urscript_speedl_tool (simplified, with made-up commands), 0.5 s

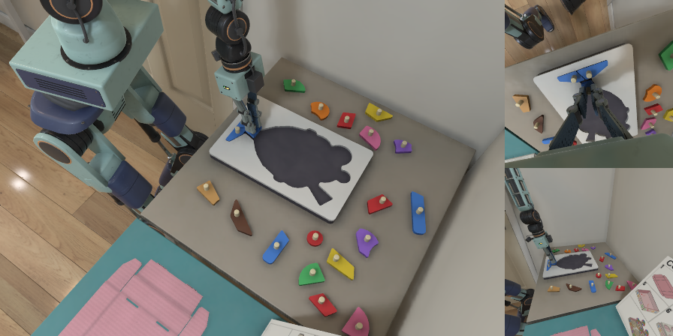R -1 826 630, 17 98 -12, 59 -1 80, 10. Base. Camera 1634, 0 86 52, 100 0 0

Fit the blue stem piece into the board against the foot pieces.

speedl(in_tool([-0.002, -0.001, 0.006, -0.04, 0.15, -0.03]), a=5)
rq_move(245)
set_base([0.000, 0.000, 0.000])
